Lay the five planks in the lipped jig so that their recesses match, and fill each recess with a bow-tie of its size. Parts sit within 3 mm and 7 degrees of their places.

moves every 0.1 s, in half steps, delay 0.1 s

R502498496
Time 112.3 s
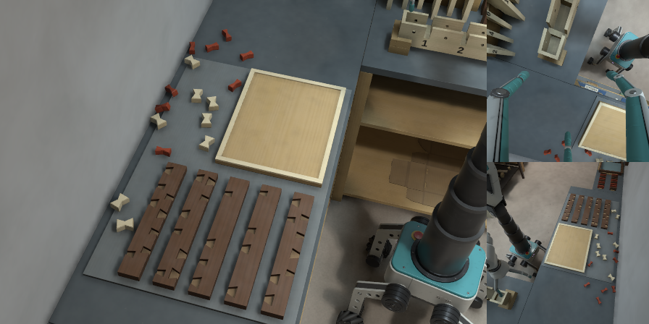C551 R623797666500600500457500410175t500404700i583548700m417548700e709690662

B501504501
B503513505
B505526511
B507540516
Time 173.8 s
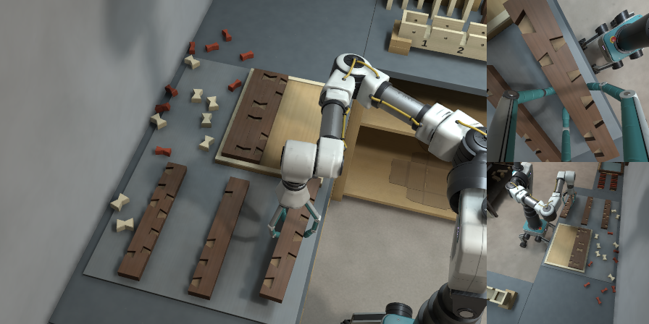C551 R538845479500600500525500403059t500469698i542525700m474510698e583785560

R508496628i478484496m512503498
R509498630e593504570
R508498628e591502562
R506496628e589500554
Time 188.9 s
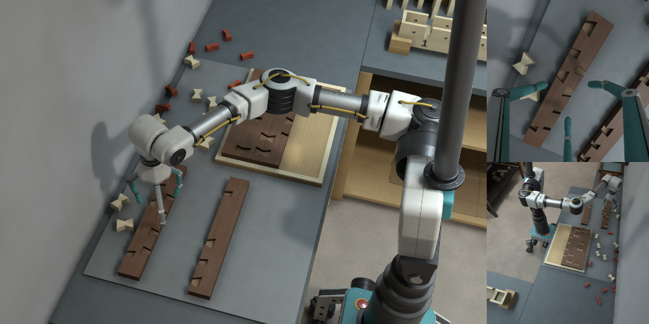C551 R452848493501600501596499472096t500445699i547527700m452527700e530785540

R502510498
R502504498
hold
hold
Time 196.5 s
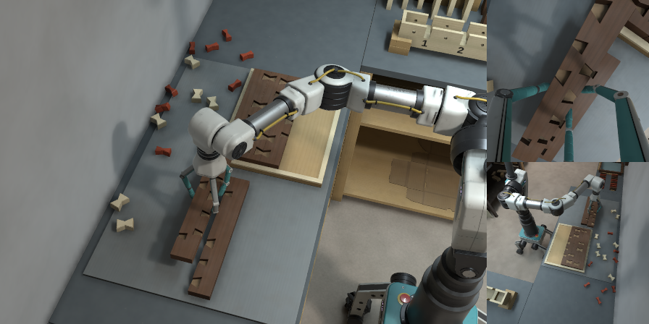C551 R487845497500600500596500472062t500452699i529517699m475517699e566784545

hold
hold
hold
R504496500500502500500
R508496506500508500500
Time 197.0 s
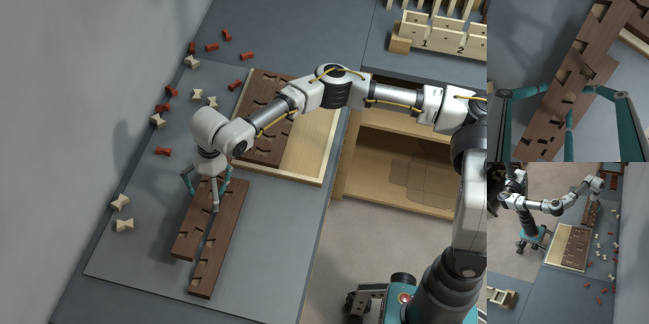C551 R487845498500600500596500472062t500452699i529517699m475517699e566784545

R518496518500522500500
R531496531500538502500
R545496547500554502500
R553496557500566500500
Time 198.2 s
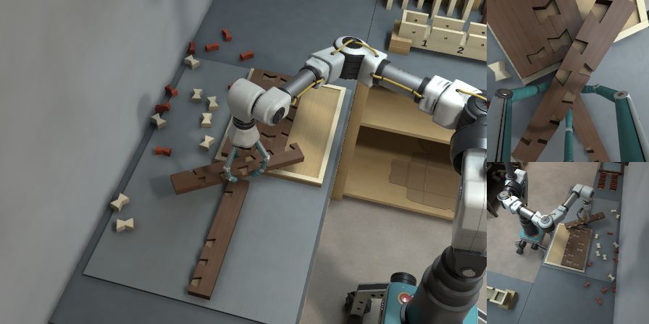C551 R509845523499600499528499404062t500452699i529517699m475517699e582788579

R561496565500580498500e559506563
R561496565498580498500e561506561
R561494567498580498500e565504559
R561496567498578498500e567504557
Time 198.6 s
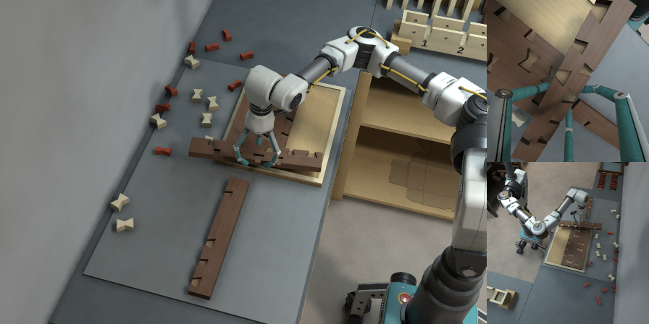C551 R519845535498600499481498402062t500452699i529517699m475517699e593788590

R561496567500578498500e569502553
R561496565500578498500e571502551
R561496565500580498500e571502547
R561496567498580498500e577500547
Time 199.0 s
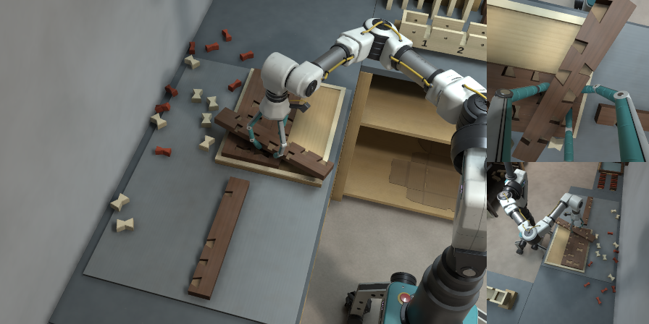C551 R530845547498600499438498422062t500452699i529517699m475517699e605789600

R561494567498580498500
R561494567498578500500
R561494567498578500500
R561496565498578498500
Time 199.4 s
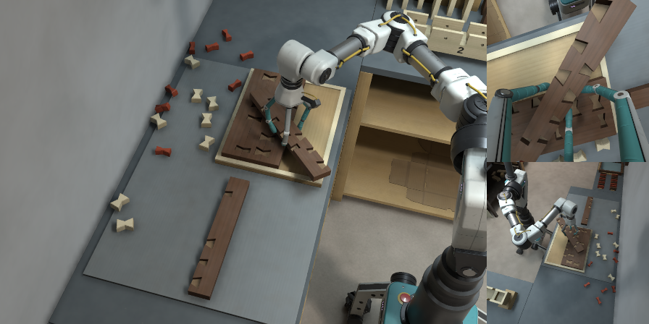C551 R541845561497600498406497465062t500452699i529517699m475517699e623789610

R559496565498576496500
R557498561500572496500
R547500551500562498500
R537502537500548498500
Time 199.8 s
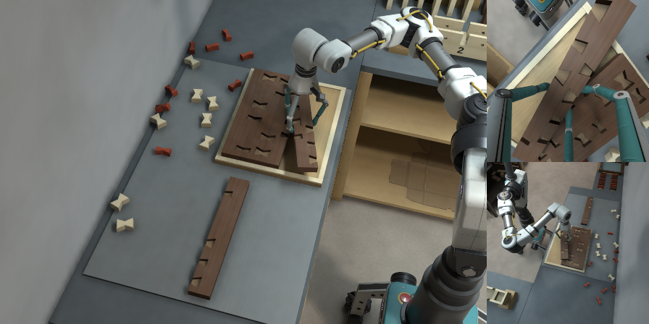C551 R550845571498600498400498504062t500452699i529517699m475517699e633789613

R522506522500530498500
R512508510
R506508502500506500500
hold
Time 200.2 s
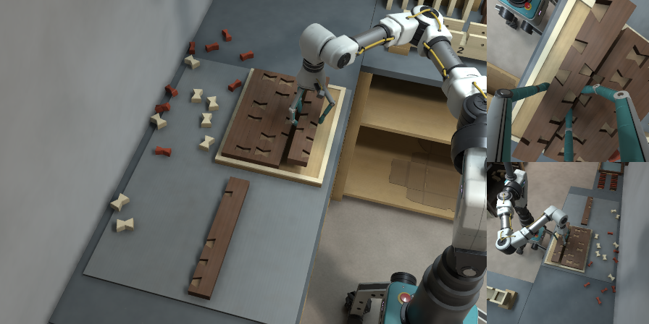C551 R555847576498600498404499527062t500452699i529517699m475517699e639789615

R502500498
hold
hold
hold
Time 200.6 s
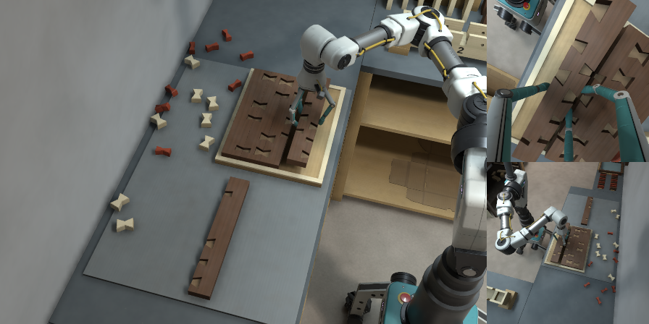C551 R555848577498600498404498528062t500452699i529517699m475517699e640789615

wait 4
R502498496
R500504492
R500510490502500498500
R500516492
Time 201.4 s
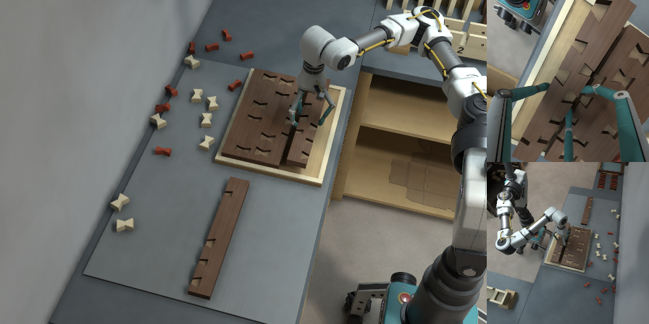C551 R555849576498600498404499528062t500452699i529517699m475517699e639790615

R500520494e500502500
R502518496
R502512498
R502506500
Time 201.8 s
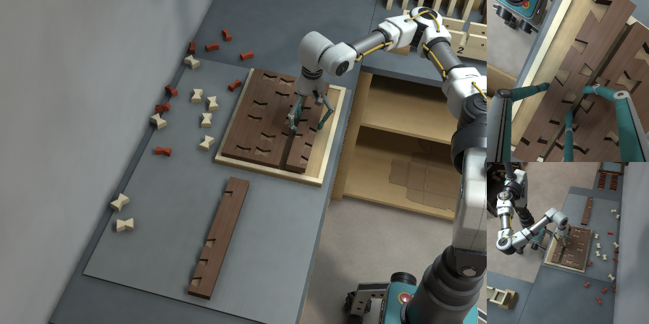C551 R555853576499600498404499528062t500452699i529517699m475517699e639790615

R502502502
R504498504
R504496504
R504500502502500500500
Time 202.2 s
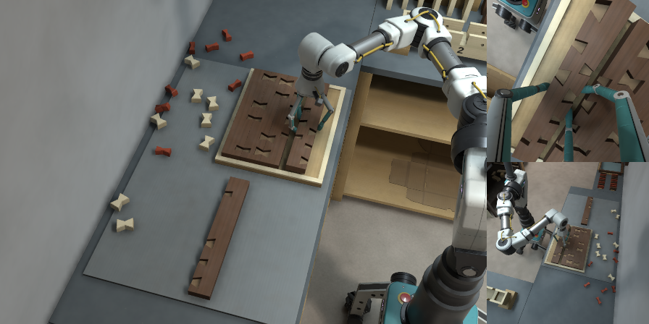C551 R555854576498600498404499528062t500452699i529517699m475517699e640790615

R502502498504500498500
R502504498
R500504498504500498500
R502502498
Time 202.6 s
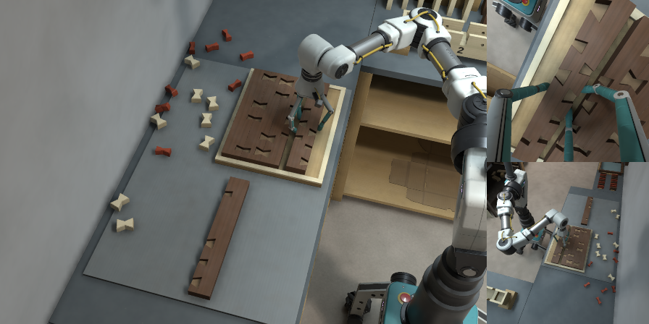C551 R555855576499600500404499528062t500452699i529517699m475517699e639791615

hold
R502496498
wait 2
R502498498t500510499i500495499m501493499
Rt500501500i500500501m501500500
Rt500499500i501500500m499500500
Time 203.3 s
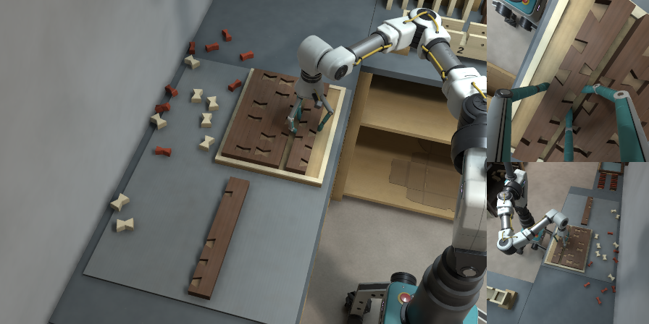C551 R555855576499600501404499528062t500452699i530517699m475517699e639791615

Rt500499500i502500500m498500500
Rt500498500i502500500m497500500
Rt500498500i503501500m496500500
Rt500493500i512506500m487505500
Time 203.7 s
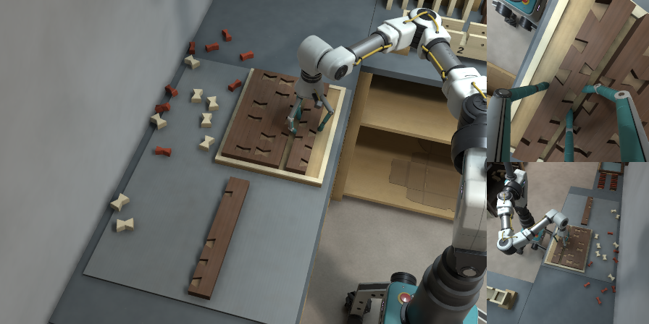C551 R555855577499600501404499528068t500449699i532519699m473519699e639791615

Rt500495500i513507500m480508500
Rt500498500i509505500m485506500
Rt500503500m495502500
Rt500504500m501499500
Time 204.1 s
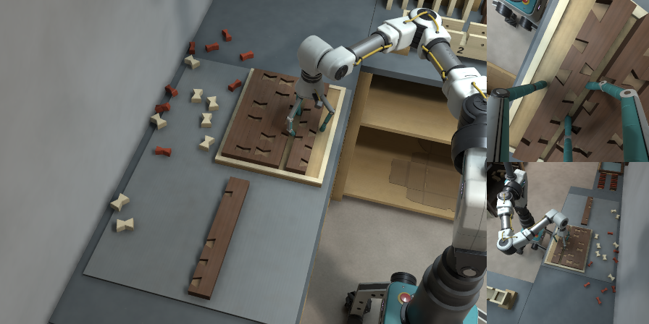C551 R555855577500600501404499528092t500444699i542524699m455526699e639791615

Rt500504500
R500496498502500502500t500504500
R502494496502500504500
R504492496504500512500i502502501
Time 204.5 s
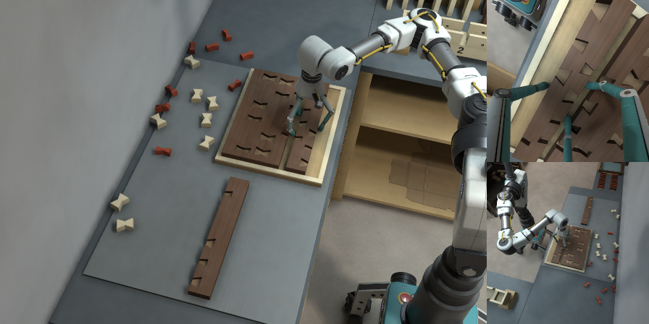C551 R555855577499600501404498527087t500450699i543524699m457525699e639791615

R506488496506500522500i502503501
R508486498509500530500
R508484498511500534500i499500500
R506486496509500532500
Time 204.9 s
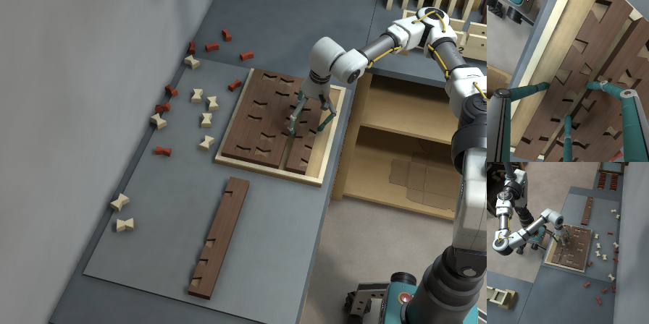C551 R555853577484599506405483527089t500449699i544526700m457525699e647791616

R504488496507500526500
R500492498504500518500
R490494500t500503500
R484496502t500504500
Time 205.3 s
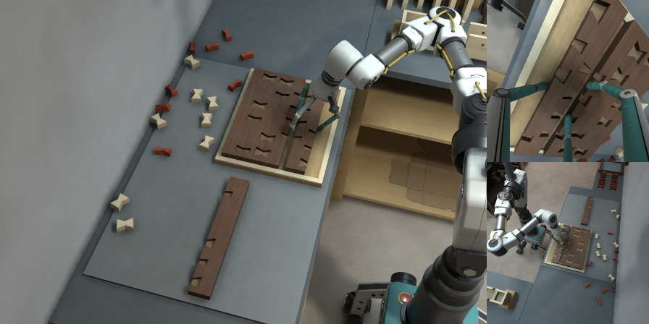C551 R555851577472596509408471526089t500448699i544526700m457525699e654791617

R480496502
R482496502t500504500
R488496502t500505501
R492496500
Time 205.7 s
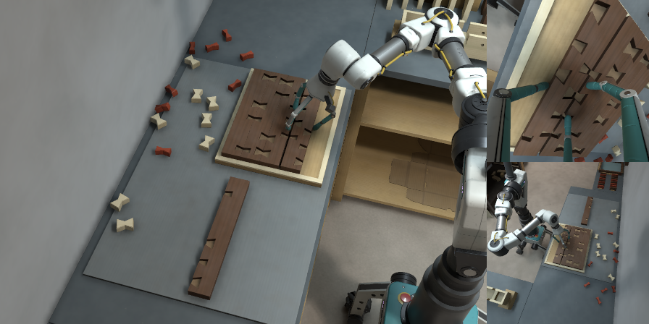C551 R552851577472595509408470526088t500449699i543525700m457525699e652791616

Rt500504500
R500496498
hold
hold
hold
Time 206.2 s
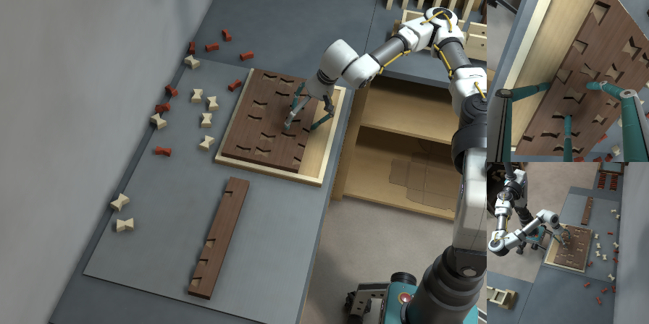C551 R551851578472595509408470526087t500451700i543525700m457525699e651791616

R504496496
R508494496t500499499i502501499m498501500
R510486496t500496499i504502499m496502500
R508476494500498500500t500494500i504502500
R500472486502494500500
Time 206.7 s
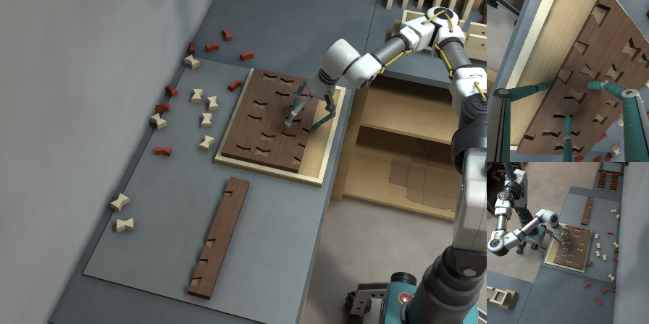C551 R552850578471595509408470526093t500448699i546527699m454527699e652791616

R487472472504484498500
R467482445508468492500e430496491
R446490417510452486500e392498482
R428496391512436478500e349498465
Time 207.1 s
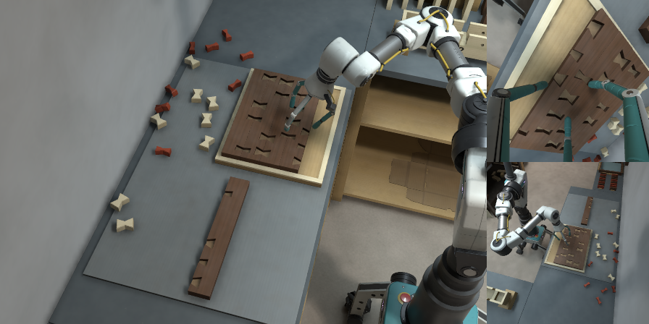C551 R549846572473596508405472514097t500445700i548528700m453527699e647790616

R420496376509426474500e335496449
R415496368507420470500
R413496368505420470500
R413496368501418474500
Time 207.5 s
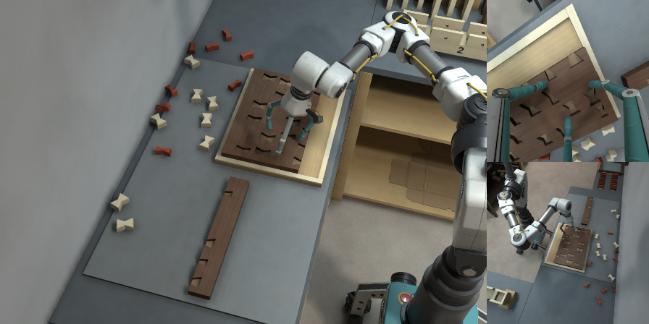C551 R536846551486599504405488470097t500445700i548528700m453527699e619789608

R415496368500418478500
R417496366500418484500e378492394
R417496366500418490500e388490388
R419498366500418496500e400492384
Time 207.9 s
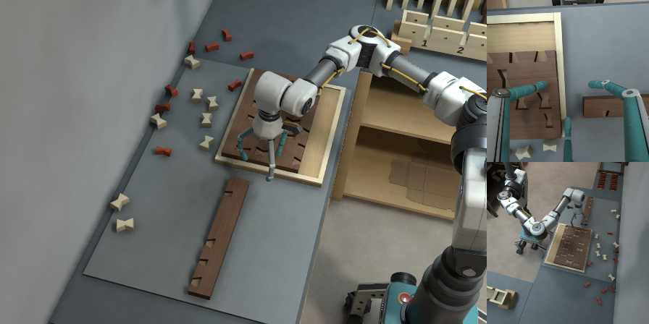C551 R521846528499600501430500429097t500445700i548528700m453527699e593788590

R419498368500418500500e412496382
R419498368500416502500e420494376
R419496368500416502500
R421498370500418502500
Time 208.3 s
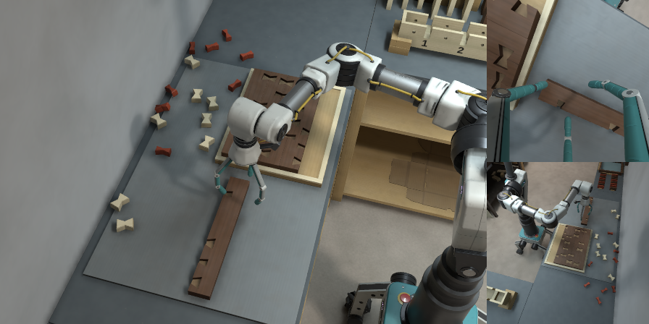C551 R507846505501600500473501404097t500445700i548528700m453527699e576786569

R426500375500424502500
R440504397500438502500
R454508423500452502500
R473514455500472502500
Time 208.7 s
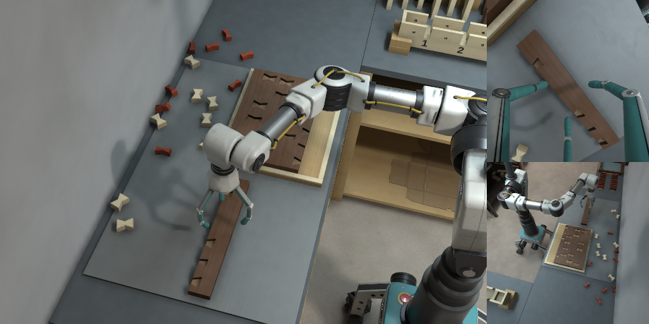C551 R495847485501600501516500401097t500445700i548528700m453527699e566785545

R488518478500486502500
R498516492
R502510498
R502504498
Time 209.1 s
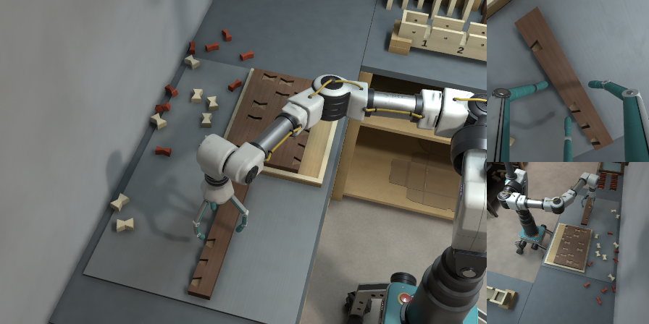C551 R492850481500600501525500403097t500445700i548528700m453527699e564786537

hold
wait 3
R502500498
R500504500
R498516500
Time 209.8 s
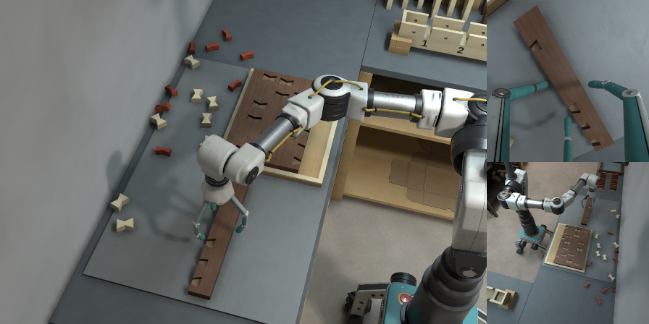C551 R492851481500600500525500403097t500445700i548528700m453527699e564787538

R498528500498500500500t500503500i498499500m503498500e500512498
R500538498t500505500i496498500m505497500
R500540500t500505500i496498500
R502534498t500505500i496497500m505497500
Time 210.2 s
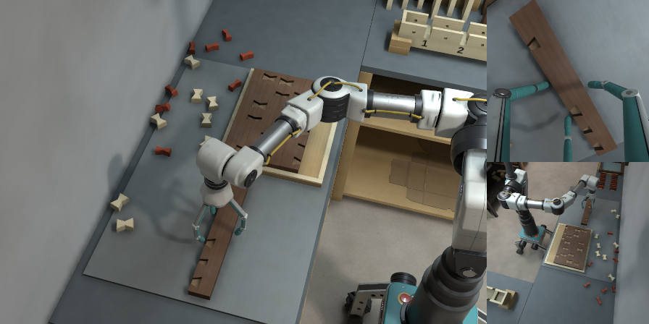C551 R491855481500600500525500403091t500448700i546527700m455526699e564789538

R502522498t500505500i496497500m504498500
R502510498t500505500i496497500m504498500
R502502498t500505500i496498500m504498500
Rt500505500i496498500m504498500
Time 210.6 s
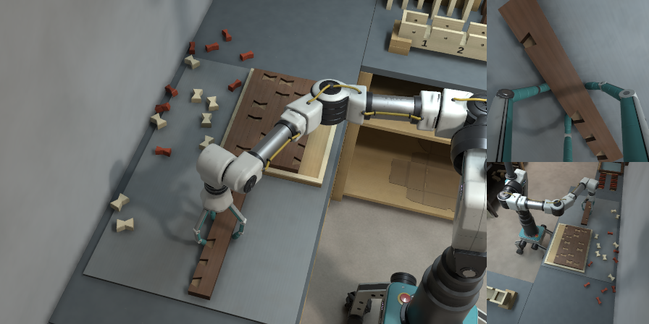C551 R491860481500600499525499403079t500455700i541523700m461523699e564791538

Rt500505500i499500500m504498500
Rt500505500m500500501
Rt500505500m499501500
Rt500505500i500499500
Rt500503499i496497499m505498499
Rt500508498i488493498m512493498
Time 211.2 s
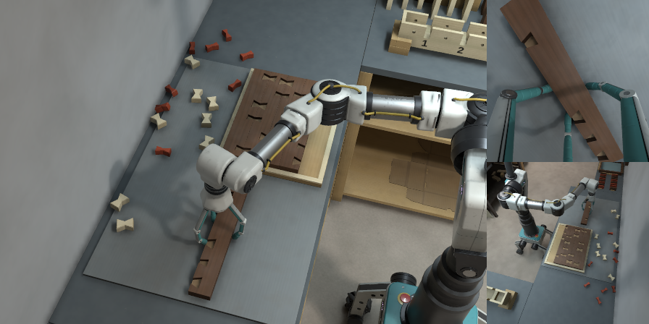C551 R491860481500600500525500403075t500460700i542524700m462522699e564791538

Rt500513497i481489497m518490497
Rt500513498i479488497
Rt500514498i478487497m513497498
Ri479486497m511502499
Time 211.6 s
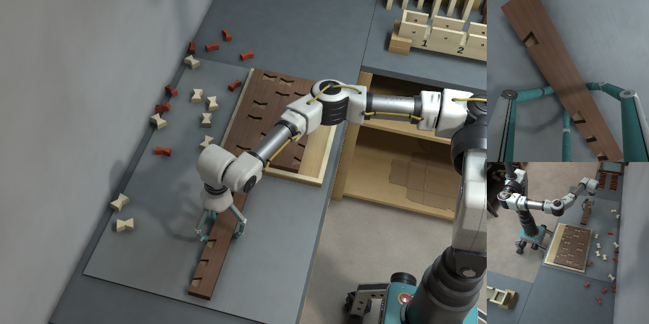C551 R491860481500600499525499403063t500465698i541524699m471513698e564791538

Rt500511498m511503498
R502496498i480484497m512503498
R502490498
R502478498m512504498
R502462498
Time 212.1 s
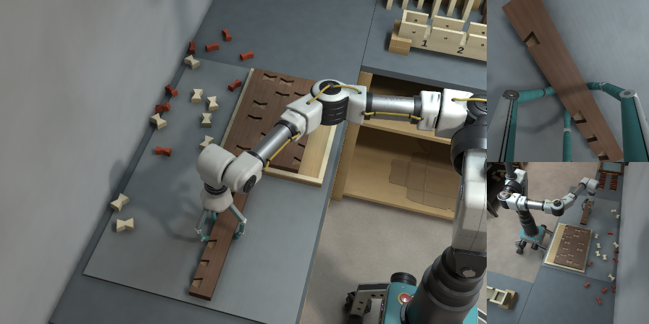C551 R491859481500600499525499403062t500468698i543525700m473514698e564791538

R502444498i476487496m511494497
R502432498
R502434498
R502444498
